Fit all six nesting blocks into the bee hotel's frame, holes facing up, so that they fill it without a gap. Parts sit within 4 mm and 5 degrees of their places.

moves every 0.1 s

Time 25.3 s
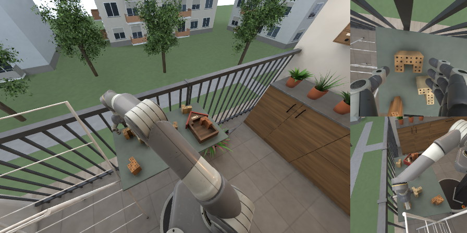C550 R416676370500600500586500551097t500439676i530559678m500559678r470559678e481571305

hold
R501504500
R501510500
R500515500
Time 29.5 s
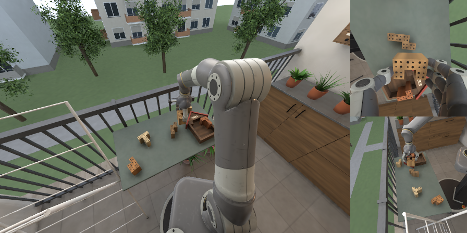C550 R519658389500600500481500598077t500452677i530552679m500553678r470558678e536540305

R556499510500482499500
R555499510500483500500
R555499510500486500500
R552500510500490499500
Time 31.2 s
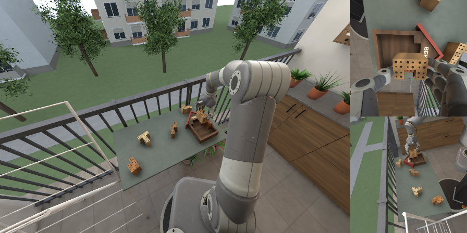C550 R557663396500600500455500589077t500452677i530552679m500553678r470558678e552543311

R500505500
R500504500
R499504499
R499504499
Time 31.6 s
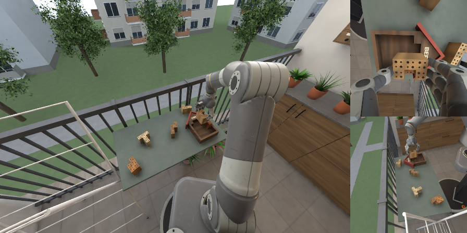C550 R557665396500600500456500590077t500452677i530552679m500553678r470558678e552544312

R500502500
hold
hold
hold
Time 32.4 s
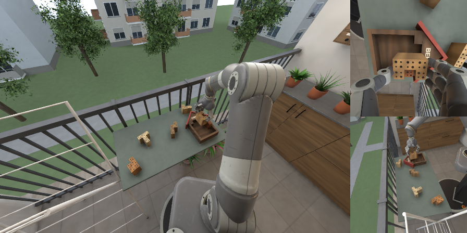C550 R557670396500600500456500590077t500452677i530552679m500553678r470558678e552546314

R500509499
R500510499
R500512500
R500515500
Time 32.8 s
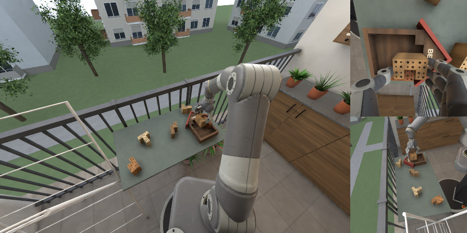C550 R557674396500600500456500590077t500452677i530552679m500553678r470558678e553547316

R500516500
R500516500
R500510500
R500505499
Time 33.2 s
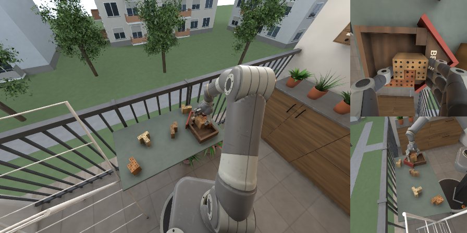C550 R557681396500600500456500590077t500452677i530552679m500553678r470558678e553550319

hold
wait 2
Rt500510499i500493500m500493500
Rt500499500i500499500m500499500
R500499500t500498500i500501500m500501500r500502500
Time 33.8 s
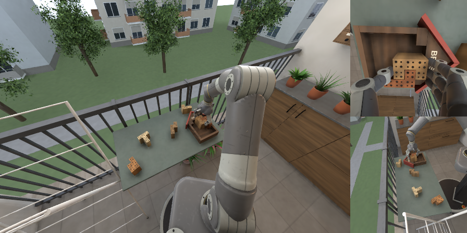C550 R557681396500600500456500590078t500452677i530553679m500553678r470558678e553550319

Rt500497500i500502500m500502500r500503500
Rt500497500i500504500m500504500r500505500
R501498500t500491500i500506500m500506500r500506500
R500494500t500491500i500504500m500504500r500507500
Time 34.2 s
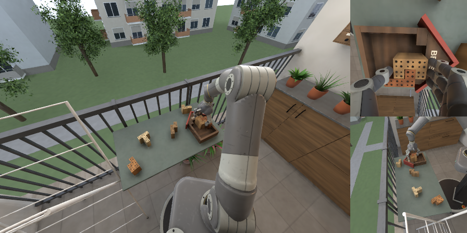C550 R557681396500600500456500590086t500447677i530556679m500557678r470561678e553550319

R500489500t500493499i500501499m500500499r500508499
R500483500t500497499m500498500r500501500
R497479499500499500500r500496500
R483481495500496500500r500493500
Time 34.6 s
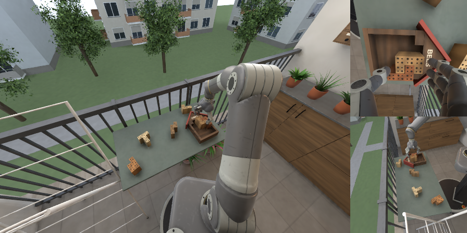C550 R555673395499600501454499589092t500441676i530557678m500557678r470564678e552547315

R467487490500491499500r500492500
R453494486500482499500r500494500
R444498483499475500500
R442500482499471500500
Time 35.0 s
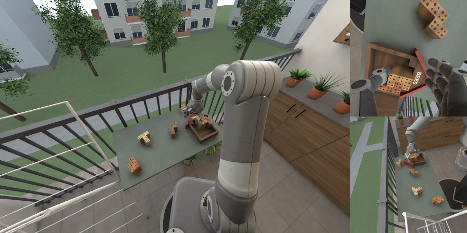C550 R534670389500600500430500571092t500441676i530557678m500557678r470558678e547543311

R441500483500469500500
R441501482500469500500
R441501482500468500500
R441500482500468500500
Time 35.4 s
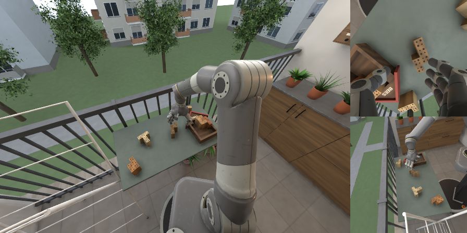C550 R511671382500600501406500534092t500441676i530557678m500557678r470557678e540542309

R441500482499469500500
R442500483499469501500
R442501483500469501500
R441500483500469500500
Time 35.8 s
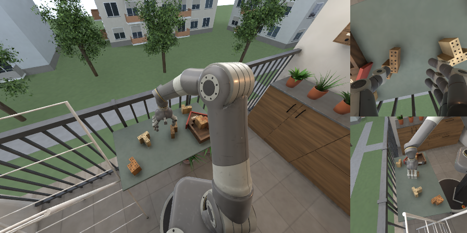C550 R481671373500600500402500480092t500441676i530557678m500557678r470557678e532544310

R441500482500469500500
R442502483500470501500
R445504483500473501500
R453507485500481501500
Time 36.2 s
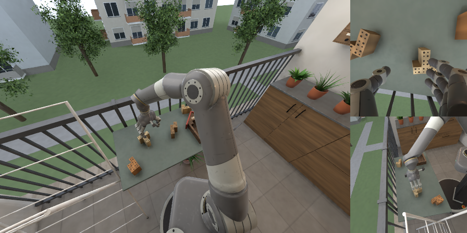C550 R456672365500600500420500440092t500441676i530557678m500557678r470557678e522549314

R463510488500489500500
R475511493500495500500
R485508496
R494504498
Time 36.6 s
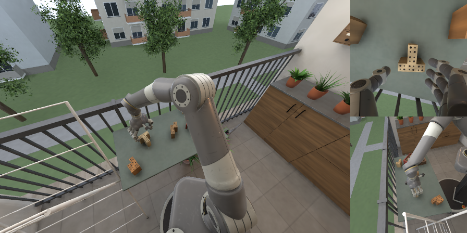C550 R446676362501600500424501435092t500441676i530557678m500557678r470557678e515554316

hold
hold
hold
R500500500t500504500i500489500m500510500r500510500
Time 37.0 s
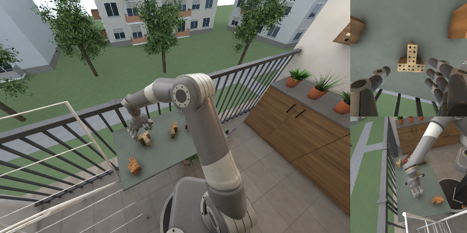C550 R446676362500600500424500435093t500441676i530557678m500557678r470558678e515554316

Ri500488500
Ri500488500m500510500
Ri500490500r500505500
Rr500502500
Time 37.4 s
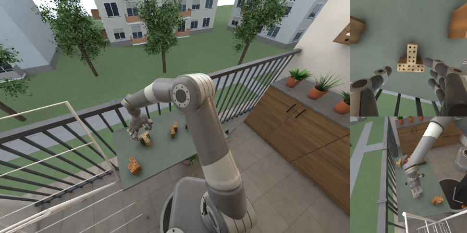C550 R446676362500600500424500435100t500444676i530543678m500568679r470568678e515554316

Ri500496500
hold
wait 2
R500505500500499500500
R500510500
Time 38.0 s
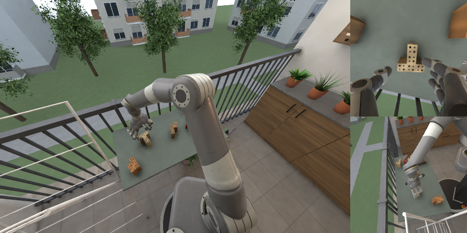C550 R445677362500600500425500434100t500445676i530541678m500568679r470568678e515555317

R500516500
R500518500
R500515500
R500510500
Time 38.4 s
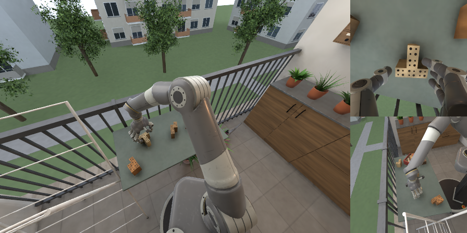C550 R446684362501600500425500434100t500445676i530541678m500568679r470568678e513558319

R500505499
hold
hold
Rt500509500i500491500m500491500r500498500
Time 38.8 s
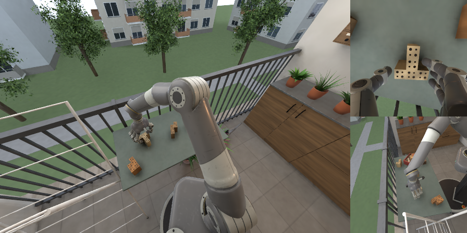C550 R445686362500600500425500434100t500445676i530541678m500568679r470568678e513558319

Rt500518500i500495502m500487501
Ri500494502m500487501
Rt500516500i500494501m500487500
Rt500517499i500492500m500487500
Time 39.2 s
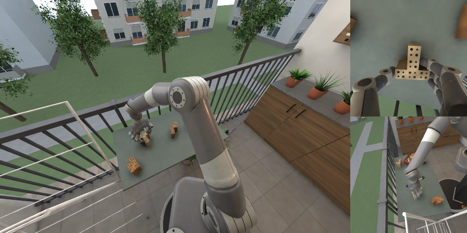C550 R445686362500600500425500434078t500458677i530533680m500559679r470566678e513558319

Rt500519497i500491500
Rt500521495i500491499
Rt500521495i500490499
Rm500485500
hold
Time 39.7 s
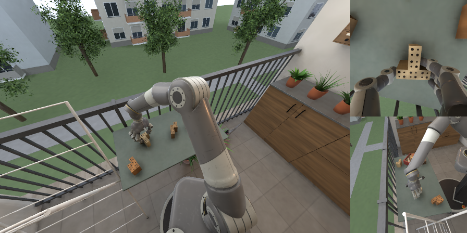C550 R445686362500600500425500434077t500460677i530533681m500561679r470566678e513558319

hold
R500492500
R500481500501501501500
R501467500501507501500
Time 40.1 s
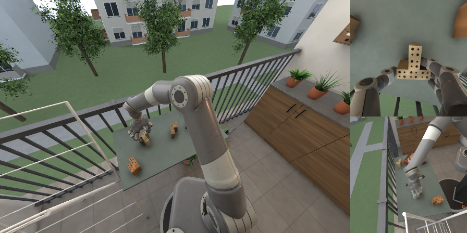C550 R446680362500600501423500436077t500461677i530534681m500561679r470566678e514556318

R503458500500515500500
R506461501499523500500
R510469502499529500500
R514477503500532499500
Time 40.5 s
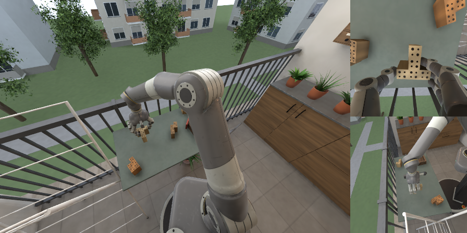C550 R448666362499600500407499463077t500461677i530534681m500561679r470566678e517548310

R517482503500532499500
R519487503499532500500
R521491503499531500500
R522494504500531500500
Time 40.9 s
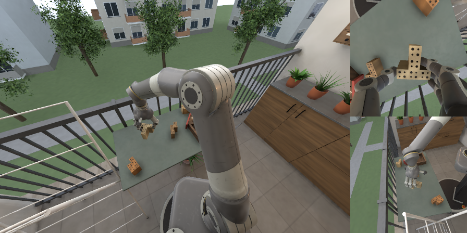C550 R457659364500600500402500518077t500461677i530534681m500561679r470566678e520543305

R522496504500532500500
R523498504500531499500
R523499504500531499500
R522499504500531500500
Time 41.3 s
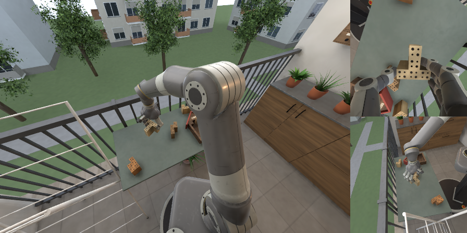C550 R468659366500600500422500563077t500461677i530534681m500561679r470566678e522540301

R523500503500531500500
R524499504500531500500
R523499504500531500500
R522500504500532500500
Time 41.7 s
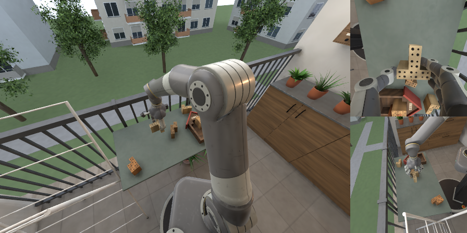C550 R478659368500600500462500592077t500461677i530534681m500561679r470566678e524538298

R522499504500532500500
R523499503500531500500
R524499503500531500500
R524500504500531500500
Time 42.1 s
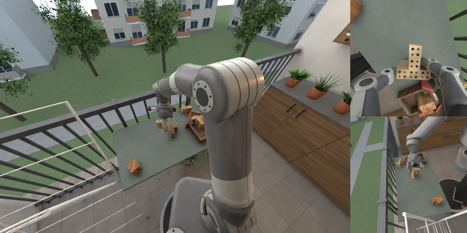C550 R487659369500600500504500600077t500461677i530534681m500561679r470566678e526536296

R522500504500531500500
R522499504500532500500
R523499504500532500500
R523499504500531500500
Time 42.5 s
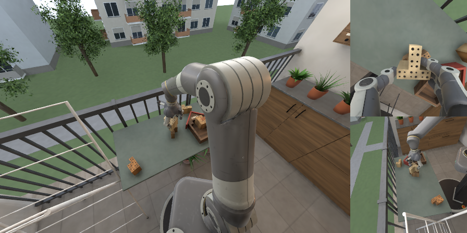C550 R498659371500600500557500582077t500461677i530534681m500561679r470566678e527535294

R522499504500531500500
R523499504500531499500
R523500503500531499500
R523500503500532500500
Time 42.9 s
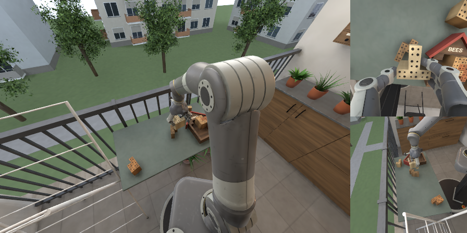C550 R509659373500600500589500545077t500461677i530534681m500561679r470566678e528535293

R523499504501532500500
R523499504501531500500
R522500504500531499500e497501500
R522500504500531499500e496502501
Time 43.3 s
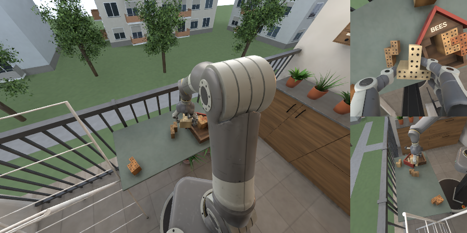C550 R517659375500600500600500503077t500461677i530534681m500562679r470566678e528535293

R522500504500531500500e498501501
R523499503500532500500
R523499503500532500500
R523499504500531500500
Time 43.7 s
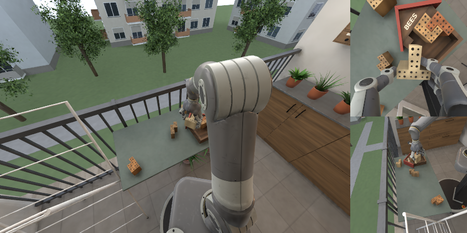C550 R529659377500600500586500449077t500461677i530534681m500562679r470566678e528535294

R524500505500531499500
R528500505500531499500
R532500505501529499500
R535501506501523500500
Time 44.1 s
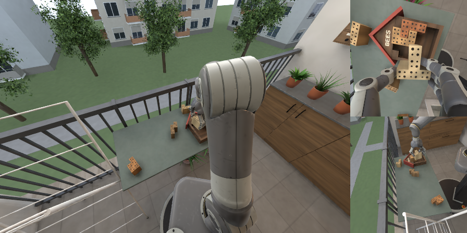C550 R542659379500600500554500416077t500461677i530534681m500562679r470566678e528536296

R534504506500514500500
R523508504500506500500
R511510501
R503506500500500499500
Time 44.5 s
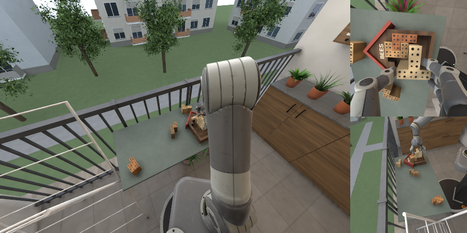C550 R551662380500600500546500411077t500461677i530534681m500562679r470566678e530538301

hold
hold
hold
R499501499501501498500
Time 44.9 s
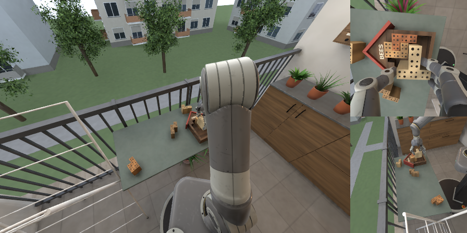C550 R551663381501600500546500411077t500461677i530534681m500562679r470566678e529538301

R498503499501501497500
R498504499
R499505500
R500506500
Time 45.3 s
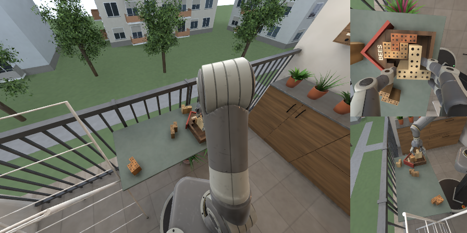C550 R550665380503600501546499411077t500461677i530534681m500562679r470566678e528539301

R500507500
R500509500
R500511500
R500511500
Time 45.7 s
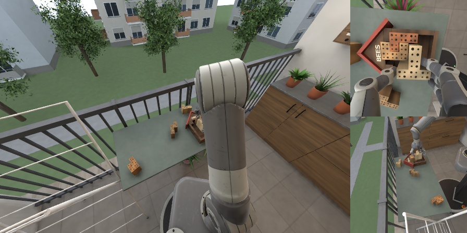C550 R550670380503600501546499411077t500461677i530534681m500562679r470566678e527540304

R501510500
R501510499
R500510500
R500513501
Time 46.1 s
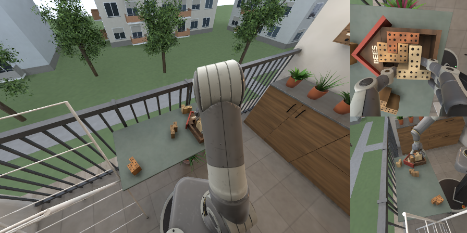C550 R550674381503600501546499411077t500461677i530534681m500562679r470566678e527542306

R500516501
R500517501
R500516501
R501510501
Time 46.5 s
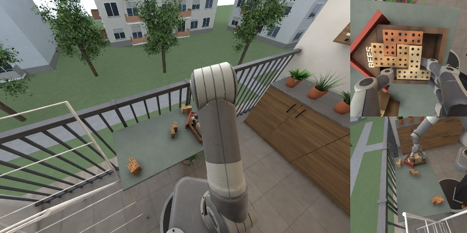C550 R550682381503600501546499411077t500461677i530534681m500562679r470566678e526546311

R500505500
R500501500
hold
hold
Rt500487500i500507500m500508500
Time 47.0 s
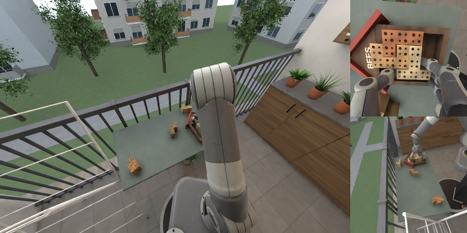C550 R550683381503600501546499411077t500461677i530534681m500562679r470566678e526546312

Rt500483500i500509500m500510499
Rt500482500i500509500m500512498
Rt500490499i500505499m500507499
Rt500501499i500500498m500500499
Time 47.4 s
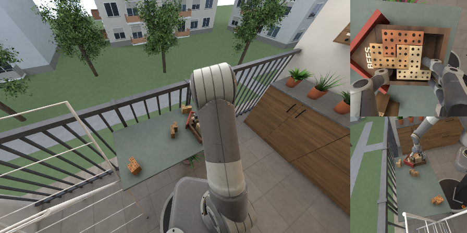C550 R550683381503600501546499411104t500445677i530542681m500573678r470566678e526546312

Rt500507499i500500498m500497500
Ri500499498m500496500
Rt500505500
R500500500
hold
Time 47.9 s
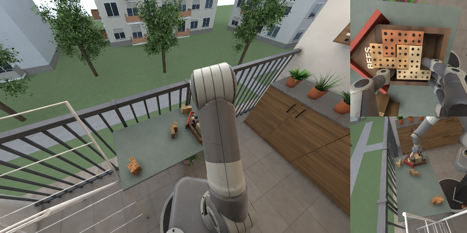C550 R550683381503600501546499411093t500452676i530541679m500569678r470566678e526546312

hold
R500494500
R500487500
R500481500500500501500
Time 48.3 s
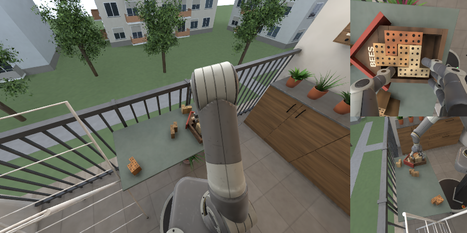C550 R550680381503600501546500411093t500453676i530541678m500569678r470566678e526545310

R501479499499500502500
R501482500499500502500
R501488500499500502500
R500494500
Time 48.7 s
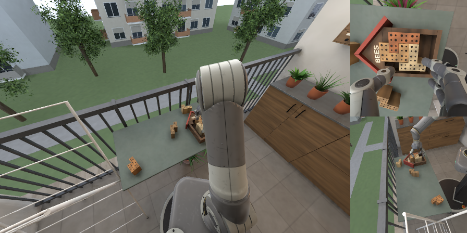C550 R550672381500600500546500411093t500453676i530541678m500569678r470566678e528542306

hold
hold
R491500500500495500500t500489500i500516500m500487500r500490500
R482500499500490500500t500480500i500524500m500496500r500498500
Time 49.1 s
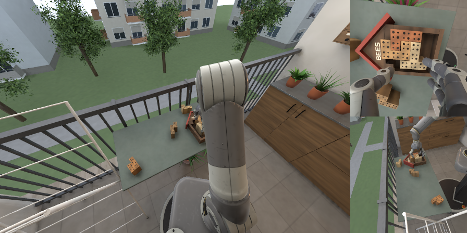C550 R547672381500600500551500414091t500449676i530547679m500563678r470562678e528542306

R478499498500480500500t500480500i500523500m500499500r500502500
R478499497500470500500i500514499m500505500
R479500498500467500500
R479500498500466500500
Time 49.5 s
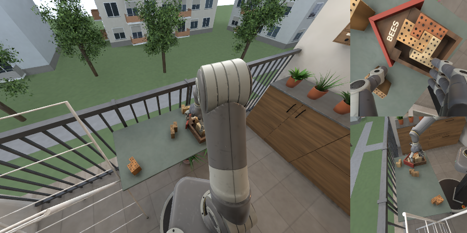C550 R539672380500600500579500439109t500433676i530566678m500566678r470566679e528541304

R479499498500466500500
R480499498500466500500
R480499498500466501500
R480500498500466501500
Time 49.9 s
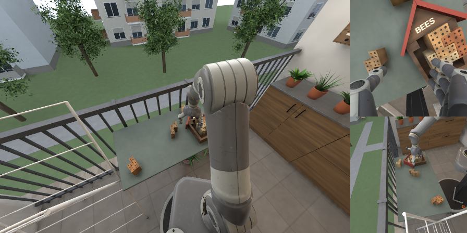C550 R529671379500600500600500495111t500432676i530566678m500566678r470566678e529539303

R481500498500466500500
R480499498500466500500
R480499498500466500500
R480499498500466500500
